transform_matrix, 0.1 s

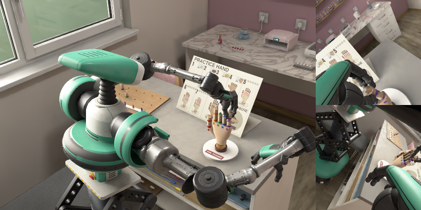R 330 -529 175, 1 0 -100, -6 100 0, 65, tips 15 7 124, 24 87 126, 7 87 125, -10 41 66, -21 39 60. L 482 -239 214, 4 -4 -100, -100 -3 -4, 8, tips 14 -33 124, 25 -57 126, 6 -56 125, -10 -43 56, -22 -42 51. Base. Camera -523 -998 1037, 54 66 -52, 75 -65 -5
right matrix: -0.998 -0.065 0.012 0.330 -0.065 0.998 0.004 -0.529 -0.012 0.003 -1.000 0.175; gripper: 0.065; thumb: 0.015 0.007 0.124; index: 0.024 0.087 0.126; middle: 0.007 0.087 0.125; ring: -0.010 0.041 0.066; little: -0.021 0.039 0.060
left matrix: 0.030 -0.999 0.045 0.482 -0.999 -0.032 -0.036 -0.239 0.037 -0.043 -0.998 0.214; gripper: 0.008; thumb: 0.014 -0.033 0.124; index: 0.025 -0.057 0.126; middle: 0.006 -0.056 0.125; ring: -0.010 -0.043 0.056; little: -0.022 -0.042 0.051
base: 0.000 0.000 0.000

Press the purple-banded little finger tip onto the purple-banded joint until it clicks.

right matrix: -0.998 -0.065 0.012 0.330 -0.065 0.998 0.003 -0.529 -0.012 0.002 -1.000 0.175; gripper: 0.066; middle: 0.007 0.088 0.125; little: -0.021 0.039 0.059
left matrix: 0.037 -0.998 0.043 0.482 -0.999 -0.038 -0.038 -0.238 0.040 -0.041 -0.998 0.211; gripper: 0.000; thumb: 0.018 -0.055 0.117; index: 0.021 -0.043 0.121; middle: 0.006 -0.047 0.120; ring: -0.011 -0.042 0.057; little: -0.021 -0.042 0.051
